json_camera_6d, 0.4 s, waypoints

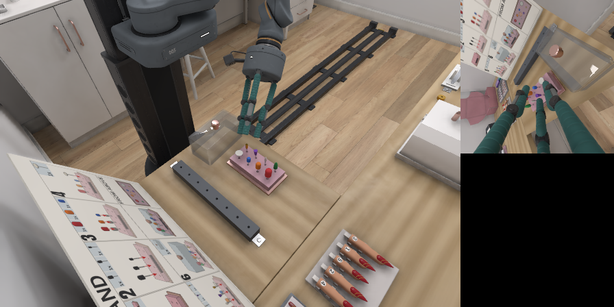R 46 -59 672, -23 97 5, -69 -20 69, 35. Base. Camera 577, -4 -63 -78
{"arm": {"position": [0.046, -0.059, 0.672], "rotation": [-0.684, -0.125, -0.719, -0.693, -0.198, 0.693], "gripper": 0.035}, "base": [0.000, 0.000, 0.000]}

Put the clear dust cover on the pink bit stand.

{"arm": {"position": [-0.009, -0.112, 0.654], "rotation": [-0.690, 0.058, -0.721, -0.707, -0.264, 0.656], "gripper": 0.035}, "base": [0.000, 0.000, 0.000]}
